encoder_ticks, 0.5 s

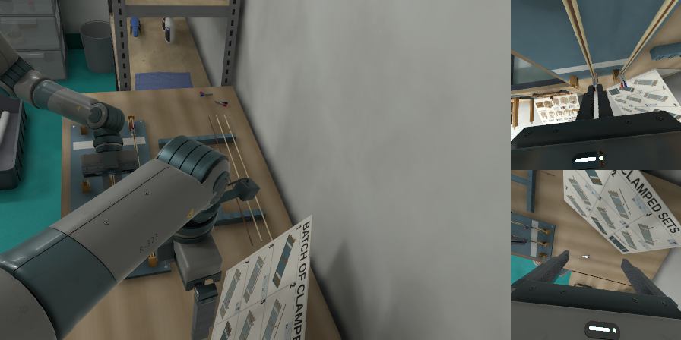R joints -7 97 -1 127 91 -80 37, 395 -494 303, 0 0 -100, 0 -100 0, 128. L joints 13 20 -54 108 -114 55 128, 350 -141 77, -11 -86 -50, 99 -13 0, 9. Torso joints 863. Base. Camera 271 -829 917, 38 62 -69, 90 -41 14
1967,3148,2038,3488,3079,1142,2467,128,2198,2270,1437,3278,749,2678,3508,9,863,0,0,2048

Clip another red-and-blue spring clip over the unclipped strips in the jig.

1967,3148,2038,3488,3079,1142,2467,128,2197,2270,1436,3281,746,2680,3513,37,863,0,0,2048
